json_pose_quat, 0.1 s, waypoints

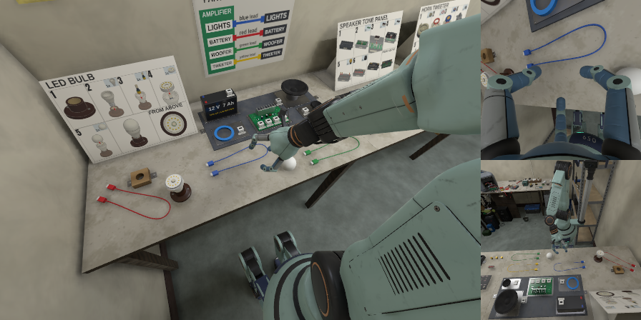R 344 -24 110, 43 33 -84, -57 -63 -53, 69, tips 0 -43 147, 37 21 147, -37 21 147. Base. Head -23 56. Camera 49 182 587, 52 -22 -83, -39 -92 0
{"arm": {"position": [0.344, -0.024, 0.110], "rotation": [0.242, -0.890, 0.357, -0.145], "gripper": 0.069, "thumb": [0.000, -0.043, 0.147], "index": [0.037, 0.021, 0.147], "middle": [-0.037, 0.021, 0.147]}, "base": [0.000, 0.000, 0.000], "head": [-0.401, 0.971]}

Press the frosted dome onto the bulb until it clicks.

{"arm": {"position": [0.342, -0.051, 0.102], "rotation": [0.184, -0.894, 0.394, -0.105], "gripper": 0.070, "middle": [-0.037, 0.022, 0.147]}, "head": [-0.385, 0.969]}
